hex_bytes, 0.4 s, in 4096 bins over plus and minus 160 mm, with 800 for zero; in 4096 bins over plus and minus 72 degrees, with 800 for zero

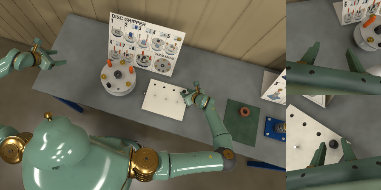R 261 1100 337, -29 80 52, 88 1 48, 37. L -414 898 457, 47 76 45, 69 0 -73, 66. Base. Camera 2007, 1 96 28, 100 -1 0

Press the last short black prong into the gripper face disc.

7D57F98AE800800800A8B800800800800800800676800800800
